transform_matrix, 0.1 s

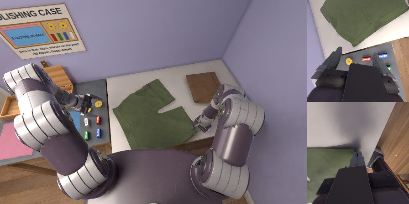R 380 -306 821, 0 0 -100, -80 -60 0, 3. L 446 338 1007, 27 -43 -86, -90 22 -39, 94. Base. Head 0 58. Camera 12 1 1764, 53 0 -85, 0 -100 0
right matrix: 0.605 -0.796 -0.001 0.380 -0.796 -0.605 0.001 -0.306 -0.001 0.000 -1.000 0.821; gripper: 0.003
left matrix: -0.354 -0.896 0.267 0.446 -0.876 0.218 -0.429 0.338 0.327 -0.386 -0.863 1.007; gripper: 0.094
base: 0.000 0.000 0.000
head: 0.002 1.011

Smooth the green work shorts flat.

right matrix: 0.605 -0.796 -0.005 0.372 -0.796 -0.605 0.000 -0.312 -0.003 0.004 -1.000 0.818; gripper: 0.004
left matrix: -0.354 -0.896 0.267 0.446 -0.877 0.219 -0.429 0.338 0.326 -0.386 -0.863 1.007
